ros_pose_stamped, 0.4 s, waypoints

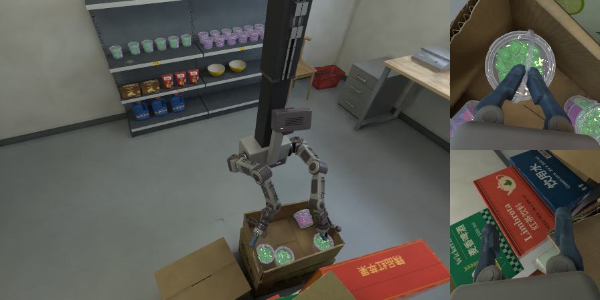R 476 -307 663, 49 -72 -50, -28 42 -87, 72. L 572 136 575, 45 15 -88, 32 -95 0, 0. Base. Camera 906 -642 1944, -64 26 -72, 37 93 0
right_pose: {position: {x: 0.4757, y: -0.3067, z: 0.6628}, orientation: {x: -0.252, y: 0.829, z: -0.477, w: 0.148}}
right_gripper: {position: 0.0720}
left_pose: {position: {x: 0.5720, y: 0.1362, z: 0.5748}, orientation: {x: -0.957, y: -0.160, z: -0.239, w: 0.038}}
left_gripper: {position: 0.0000}
base: {forward: 0.0000, left: 0.0000, turn_left: 0.000}

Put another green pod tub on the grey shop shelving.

right_pose: {position: {x: 0.4759, y: -0.3065, z: 0.6629}, orientation: {x: -0.251, y: 0.830, z: -0.476, w: 0.147}}
left_pose: {position: {x: 0.5576, y: 0.1300, z: 0.7526}, orientation: {x: -0.969, y: 0.009, z: -0.247, w: -0.001}}
